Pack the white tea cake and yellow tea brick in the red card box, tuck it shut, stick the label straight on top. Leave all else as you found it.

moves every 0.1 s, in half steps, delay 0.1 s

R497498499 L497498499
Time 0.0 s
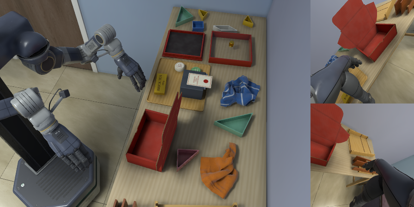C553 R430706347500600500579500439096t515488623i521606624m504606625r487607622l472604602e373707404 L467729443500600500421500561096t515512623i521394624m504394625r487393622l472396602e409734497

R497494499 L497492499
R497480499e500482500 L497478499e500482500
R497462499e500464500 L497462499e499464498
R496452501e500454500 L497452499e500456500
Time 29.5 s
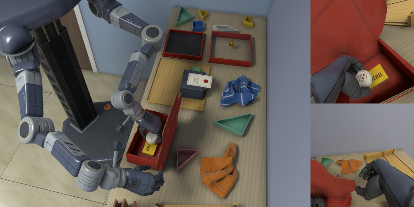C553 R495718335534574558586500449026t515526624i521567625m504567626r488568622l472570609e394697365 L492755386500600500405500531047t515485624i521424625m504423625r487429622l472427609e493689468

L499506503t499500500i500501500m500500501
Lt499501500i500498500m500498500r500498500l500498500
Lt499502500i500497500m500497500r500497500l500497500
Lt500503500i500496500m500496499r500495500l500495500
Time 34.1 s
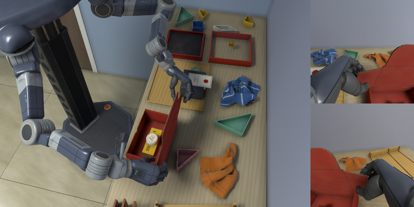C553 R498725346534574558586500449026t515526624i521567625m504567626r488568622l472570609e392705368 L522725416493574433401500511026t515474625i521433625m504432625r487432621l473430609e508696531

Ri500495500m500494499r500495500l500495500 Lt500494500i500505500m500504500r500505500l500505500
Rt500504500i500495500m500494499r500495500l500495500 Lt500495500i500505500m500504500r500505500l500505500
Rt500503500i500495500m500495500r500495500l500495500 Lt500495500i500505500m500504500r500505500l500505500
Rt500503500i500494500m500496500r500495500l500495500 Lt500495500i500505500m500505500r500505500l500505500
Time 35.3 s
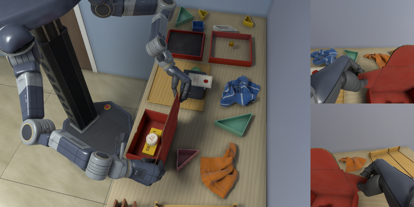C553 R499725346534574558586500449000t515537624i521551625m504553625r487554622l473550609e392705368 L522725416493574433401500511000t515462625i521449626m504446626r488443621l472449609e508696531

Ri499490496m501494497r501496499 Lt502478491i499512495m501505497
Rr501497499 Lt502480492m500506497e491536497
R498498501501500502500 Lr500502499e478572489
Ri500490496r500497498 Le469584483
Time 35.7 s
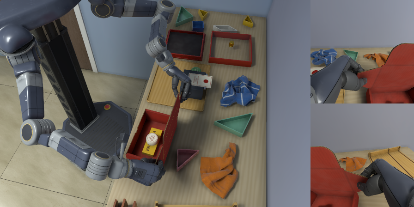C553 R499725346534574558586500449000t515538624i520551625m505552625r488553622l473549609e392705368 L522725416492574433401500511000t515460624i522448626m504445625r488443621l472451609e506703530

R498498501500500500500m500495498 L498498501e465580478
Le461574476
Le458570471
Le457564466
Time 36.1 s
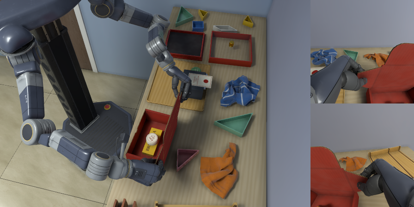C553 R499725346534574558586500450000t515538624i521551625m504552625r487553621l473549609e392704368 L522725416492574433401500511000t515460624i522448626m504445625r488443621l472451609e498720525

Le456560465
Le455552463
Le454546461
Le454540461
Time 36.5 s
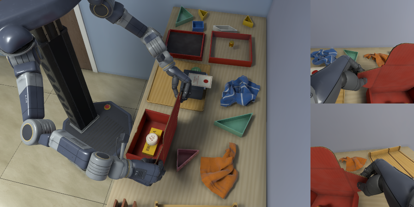C553 R499725346534574558586500450000t515538624i521551625m504552625r487553621l473549609e392704368 L522725416492574434401500511000t515460624i522448626m504445625r488443621l472451609e487732518

Le457534462
Le458530461
Le458526461
Le460520462
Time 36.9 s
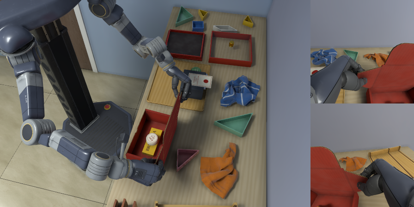C553 R499725346534574558586500450000t515538624i521551625m504552625r487553621l473549609e392705368 L522725416492574433401500511000t515460624i522448626m504445625r488443621l472451609e478739509

Le463516464
Le465514463
Le466510465
Le466508465
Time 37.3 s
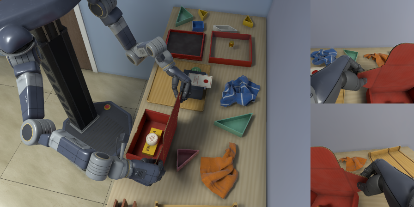C553 R499725346534574558586500450000t515538624i521551625m504552625r487553621l473549609e392705368 L522725416492574433401500511000t515460624i522448626m504445625r488443621l472451609e469742502

Le467506467
Le469504465
Le469502465
R498498504500502500500 L498498504500498500500e469500468
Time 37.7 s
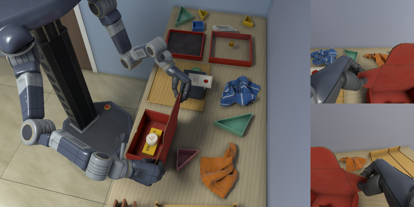C553 R499725346534574558586500450000t515538624i521551625m504552625r487553621l473549609e392705368 L522725416492574433401500511000t515460624i522448626m504445625r488443621l472451609e464743496

R491498504500514500500 L491498504499486498500e470502482
R483498507502528499500 L482498505497472499500
R478498510502534499500 L477498506496466498500
R477500513503536498500i499492497 L477498506496466498500
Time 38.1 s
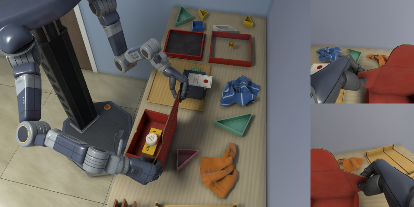C553 R496725346544574552576500435000t515538624i521550625m504552625r487554621l473549609e384709368 L520725417505573432400501494000t515460624i522448626m504445625r487442621l472451609e455745493

R481500515502536496500e455520504 L478500503496466498500
R484500516502534496500 L478500500496464498500
R485502517503534498500 L479500498494464499500
R486502519503534498500 L478502496494466499500
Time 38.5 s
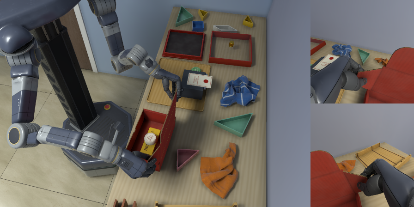C553 R493725349558572539557499418000t515538624i520551625m504552625r487554621l473549609e375714370 L516725417524571434405502468000t515460624i522448626m504445625r487441621l472451609e451745492

R488502521503536498500 L478502496496466498500
R489502522503536498500 L478502493496466498500t503481493i498513495m501507497
R490504524503534498500 L479502490494464499500
R493504525502534496500e509528520 L478502489494466499500
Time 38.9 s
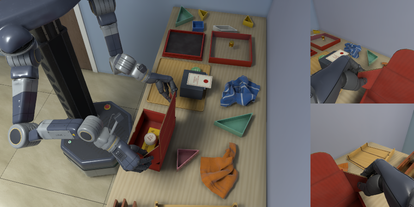C553 R490725352568570523533499406000t515538624i520551625m504552625r487553621l473549609e374721374 L512725417542568440417502444000t515460624i523448626m504445625r487442621l472451609e449744487

R489506527503526493500 L475504488493476493500
R486508529502514492500 L472508488492486488500
R485510532500510490500i500490495m500494497r501499500 L469510487493492486500i497514493
R488512532500508490500 L469510487491494484500
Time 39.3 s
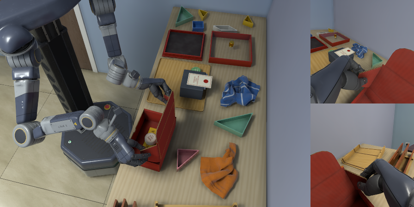C553 R487726356575565512518497402000t515539624i520553626m504552625r488551620l473549609e372728380 L507726414556561444427505432000t516459625i523447626m505446624r488444620l472451609e447744486

R492512530502506492500 L474512486491494484500
R493512529502504492500i499488495m500496498 L477512484493496486500i498516493m500503499
R498512528499502491500 L481512484494498487500
R498514528499500491500t499516494i499488496 L481512484494500487500i497516494
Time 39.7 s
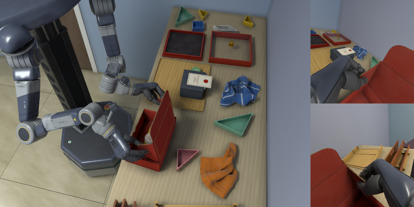C553 R485728360581559508513495401000t517539624i521555626m504551624r488552621l473549609e370735387 L503728412565551444431509428000t518460625i524445626m505448624r488444620l472451609e445745488

R495518525500498493500e486520526 L482514488494502485500
R491522523499496496500 L482520495496504483500t498482493m500501499
R491526518499494498500 L482524498497506485500
R492526517499494498500 L483526500497506485500
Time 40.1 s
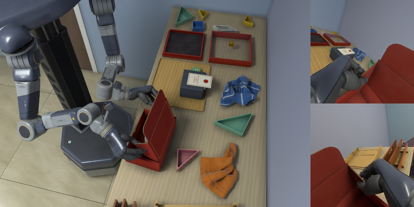C553 R483730362584554506511493401000t517540624i522556627m503552625r488552621l473549609e367739392 L500730412571541443433514427000t517458624i521443627m504447624r488444620l472451609e444746490

R492530517498494497500t497514494 L483528500498506487500t499484494m500503499
R494532516498494497500 L486530500500506486500
R494532509498492497500 L489532505498506482500
R495534503499492496500t498512496i498488496m501497499 L492534510496506481500
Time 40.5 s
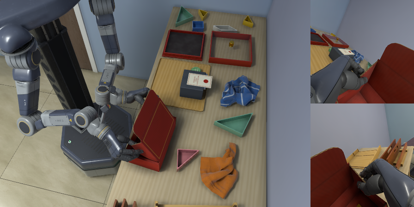C553 R480733363586550505512489401000t516540624i522556627m503552625r488552621l473549609e363743401 L497734413575529441435520427000t517458625i521443627m504447625r488444620l472451609e443748496

R498526504501492497500t500505499i499496499m500499500 L496526508498506487500
R499518506t501500500i500502500m500501500r500501500l500501500
Rt501499500i501503500m500502500r500502500l500502500 L502510503504502502500
R501510504501498504500t500497500i500503500m500503500r500504500l500504500 L502510503t498482493i499518493
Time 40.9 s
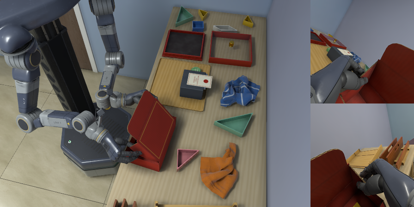C553 R478737363588547507515488402003t517538624i522559627m504553625r488552621l473550609e360745406 L496736414576520438435525428000t517460625i521444627m504447624r488444620l472451609e443749501

Rt499496500i500504500m500504500r500505500l500505500
Rt499494500i499507499m500509500r500508501l500512500
R501500502t498496500i499505498r500507501l500511500
Ri499501498m500505500l499509500 Lt497483493m500501500
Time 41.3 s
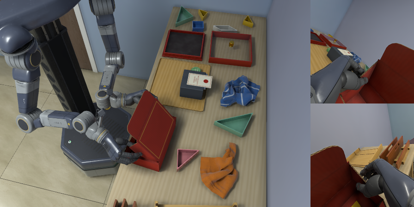C553 R479737363587548508515488402013t517533624i521564626m504559625r488559621l473559609e360745406 L496736414576520439435525428000t517460625i521444627m504448624r488444620l472451609e443750501

R491498504497498499500t499499500i500498499r499502500l500504500e487496499
R466492511491492497500i500498500e458494509
R449482513485486493500
R445472511484482494500
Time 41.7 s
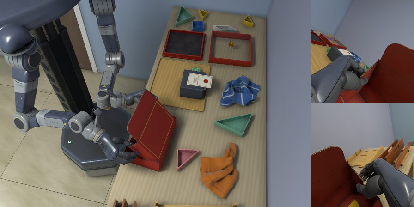C553 R472736365588547510520482404016t515532624i521563625m504562625r487562621l473565609e351743408 L496736414576520438435524428000t517460625i521444627m504448625r488444620l472451609e443749501

R447458505482480495500r500499500l500498500
R456436496480476492500t500506499i500497500m500499500
R462416490479474490500t500501500i500499500m501500500
R464408486477474491500t500507498i500496499m500498499r500499500
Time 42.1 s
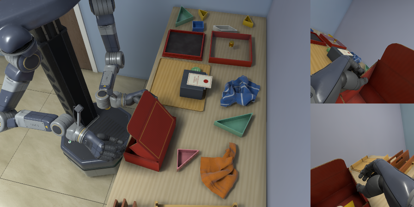C553 R462722364588544518535466412012t515535624i521561625m504562625r487561621l473563609e334727394 L496736414576520439435525428000t517460625i521444627m504448625r488444620l472451609e443749501

R465406485477476491500t500499500i500499500m500499500 Lt496483493
R468408488476476490500t500506498i500496499m500498499
R476414500476476490500t501511496i500494498m500497499
R495430521477476491500t501514496i500493498m500497499
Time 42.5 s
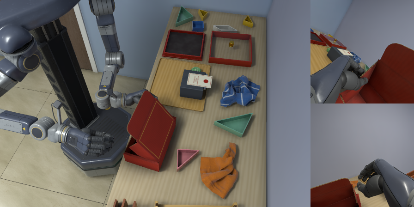C553 R455703362587542527547449428003t516540622i521557624m504560624r487561621l473563609e323694381 L496736414576520439435525428000t516460625i521444627m504448625r488444620l472451609e443749501

R518446544480478492500t501509497
R535460566483480492500t499489504i500505502m500502502
R547468579483480492500
R550472584480480492500m500502501
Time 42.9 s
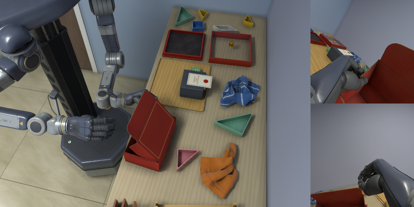C553 R462693375584542535554437444007t515538623i521559625m504560625r487561621l473563609e328690375 L496736414576520439435524428000t516460625i521444627m504448625r488444620l472451609e443749501

R551478581480480492500
R552488576482480491500 Lt495483493m500500499
R555500566480480492500t500499500
R560512559480478492500
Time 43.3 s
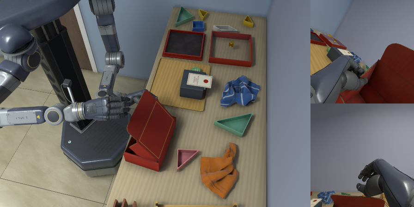C553 R473690391581543541557427464012t515534624i521560626m504560625r487561621l473563609e342696368 L496736414576520439435524428000t516460625i521444627m504447624r488444620l472451609e443749501

R562522555480476492500 Lt495484493i499518492m500503498
R562524555478476493500
R547528548481482494500
R512538531489490495500
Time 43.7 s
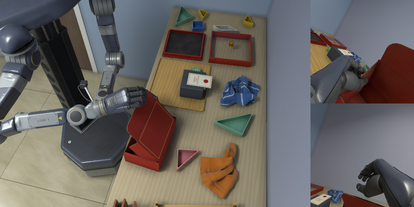C553 R485695402576545547558420484012t515534624i521560626m504560625r487561621l473563609e355696364 L496737414576520439435524428000t517461625i523445626m504449623r488444620l472451609e443749501

R483546514e485544517 Lt494481493i496517493m500500501
R472546509e474542523
R480546509499504506500t499491501i500506500m500506500r500506500l500506500
R498544504494510519500t497486501
